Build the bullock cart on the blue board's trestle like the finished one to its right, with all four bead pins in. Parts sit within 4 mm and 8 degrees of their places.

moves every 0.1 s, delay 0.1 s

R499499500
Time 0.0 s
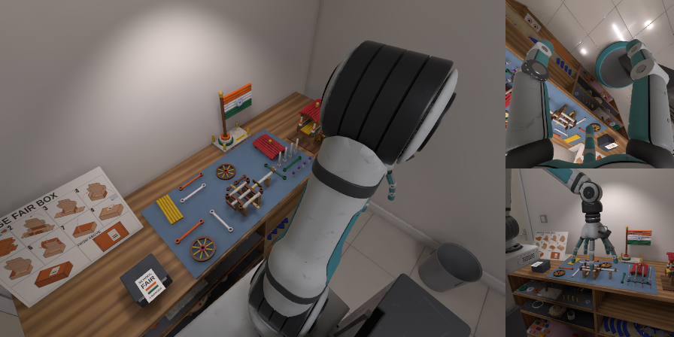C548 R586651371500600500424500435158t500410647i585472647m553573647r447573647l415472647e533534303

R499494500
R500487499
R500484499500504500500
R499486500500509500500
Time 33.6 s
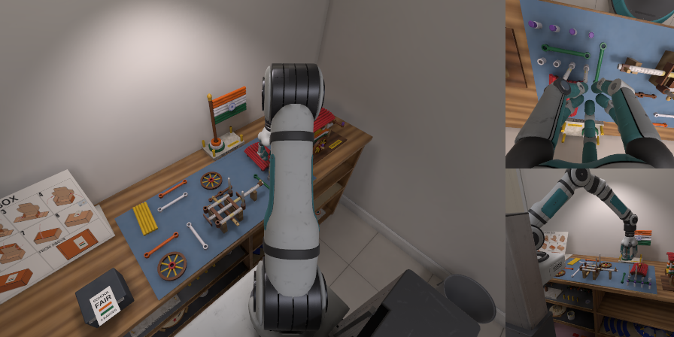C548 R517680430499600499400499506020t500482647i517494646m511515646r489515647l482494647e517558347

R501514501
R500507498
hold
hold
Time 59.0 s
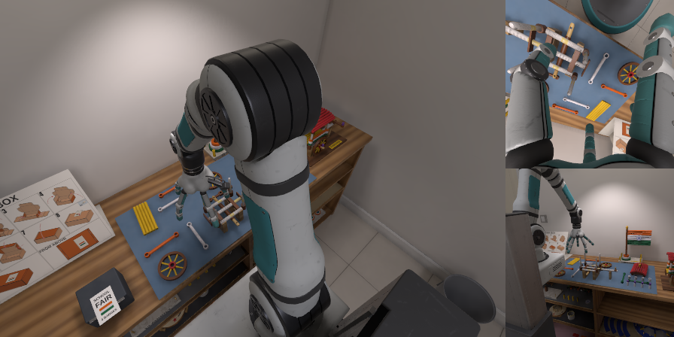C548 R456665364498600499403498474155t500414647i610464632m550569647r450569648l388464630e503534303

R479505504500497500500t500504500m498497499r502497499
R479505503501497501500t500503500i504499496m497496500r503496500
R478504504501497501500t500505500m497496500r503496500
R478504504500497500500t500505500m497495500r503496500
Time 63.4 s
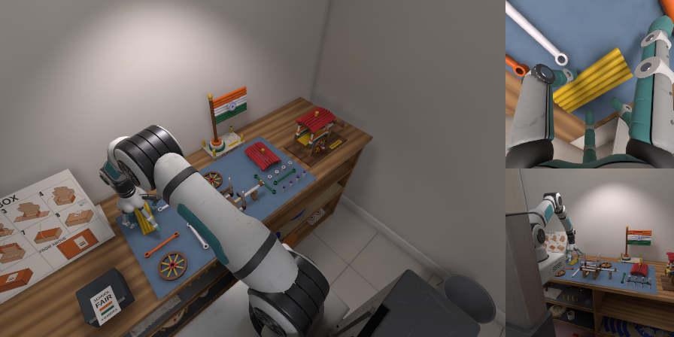C548 R390711376501600500417500444074t500455647i609465633m527536647r474537647l388464630e453582330

R502510500t500502500m499498500r501499500l499500499
R501506500t500505500m497496500r503496500
R501502500t500505500m497496500
R501501500t500505500m496496500r503496500
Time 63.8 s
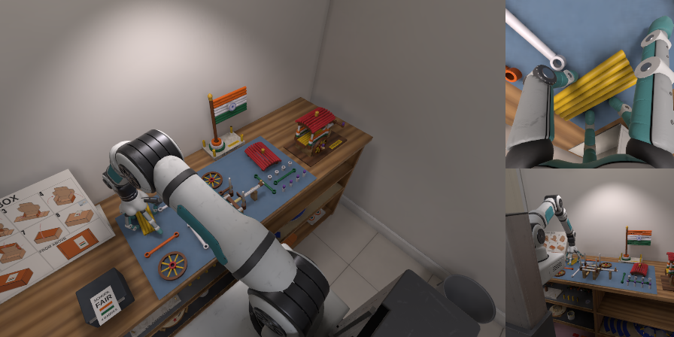C548 R390715377500600500417500444067t500459647i609465633m525534647r475534647l389464631e452585331

R502502500t500505500m496496500r503496500
Rt500501500m496496500r503496500
R502502500t500502499m498498499r501498499
Rt500506498i503499497m496496499r503496499l499500499
Rt500511497i499500500m495493498r504493498l503501502
R502500500t500511497i496501503m494492498r505492498l506502505
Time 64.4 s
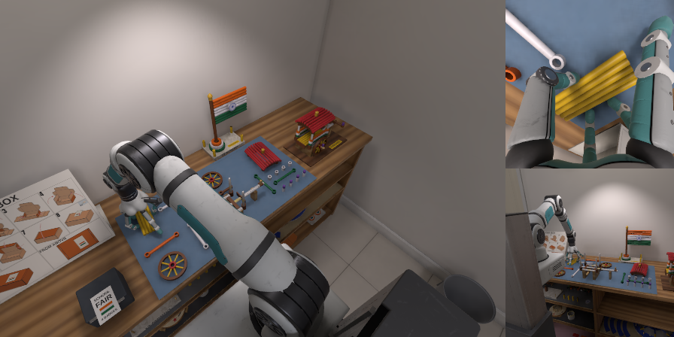C548 R390715377500600500417500444063t500461647i608465633m524532647r477533646l390464632e452586331

R502492500i495501504m494492497l506502505
R502482500i497501502l504501503
R502471500i499501501
R504465499500501500500i499500501m496492498l502500501
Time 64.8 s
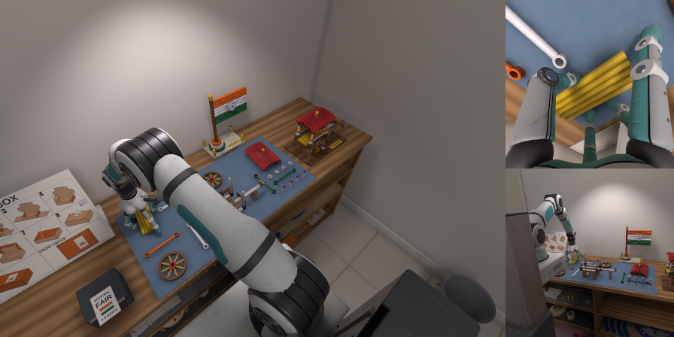C548 R390710377500600500417500444061t500462647i600467640m523532646r478532646l399467639e454581330

R510459500500504500500
R518456500500508500500
R529458501500514500500
R539465501500519500500
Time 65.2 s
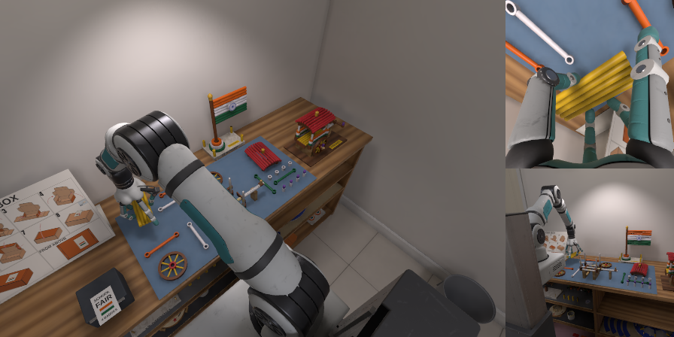C548 R394695377500600500414500449061t500462647i600467640m523532647r478532646l403468642e459570327

R545472502500522500500
R548478502500524500500
R549480501500525499500
R550481501499525499500
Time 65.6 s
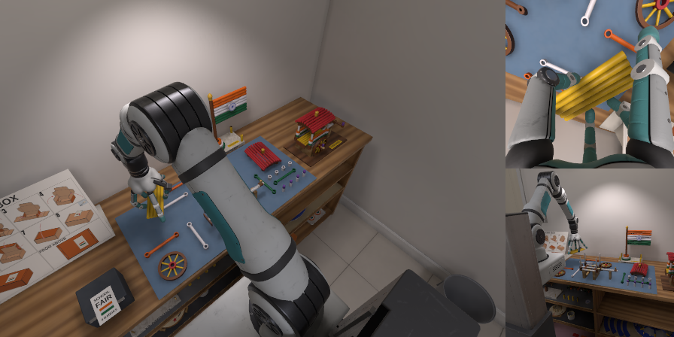C548 R415681378500600501401500485061t500462647i600467640m523532647r478532646l404468642e475553323

R550481501499524500500
R550481502500524500500
R550480502500525499500m497491497r503492497
R550480501500525499500
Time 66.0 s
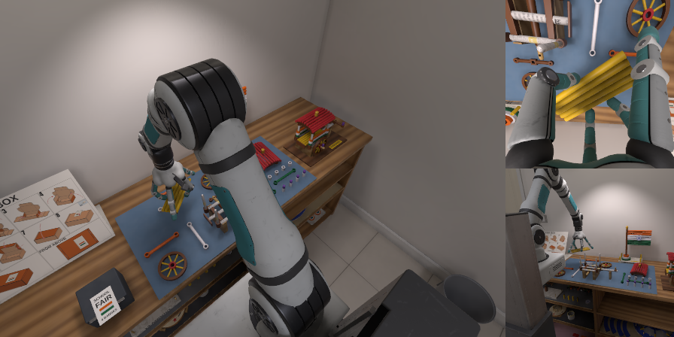C548 R434674378499600500402499518061t500462647i600467640m523532647r478532646l404468642e485545319

R550481501500524500500
R549482502500524500500
R545488502500523499500
R540495501500520499500
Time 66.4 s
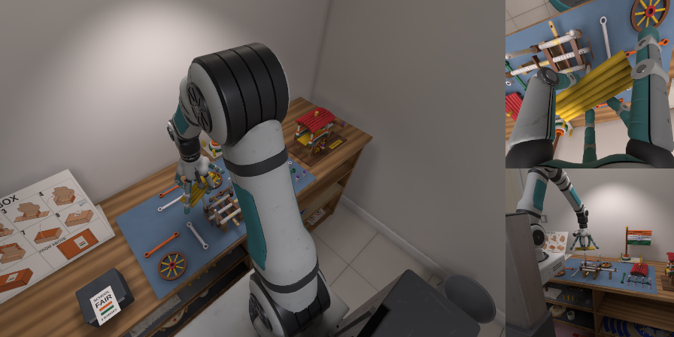C548 R458665380499600501418499557061t500462647i600467640m523531646r478531646l404468642e500537312

R533507501500516500500
R525518500500512500500
R516531500500507499500
R508540500500504499500
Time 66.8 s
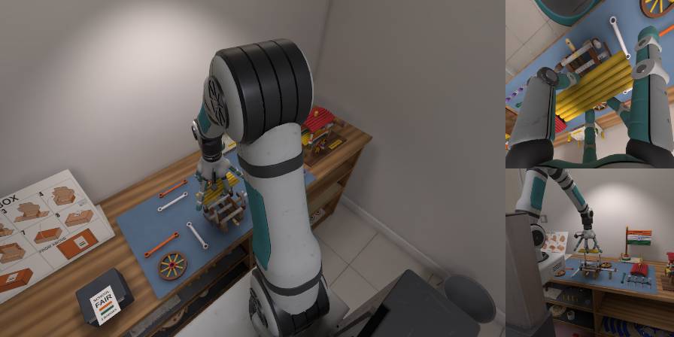C548 R470669380500600500432499573061t500462647i600467640m523531646r478531646l404468642e503537313

R504542499
R502539500
R501529500
R501519499
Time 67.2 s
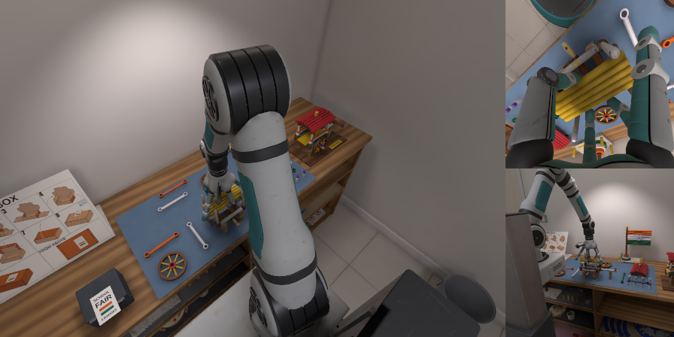C548 R472689380501600500435501576061t500462647i600467640m523531646r478531646l404468642e497545326

R501508499
hold
hold
Rt500511496m498492498r502492498
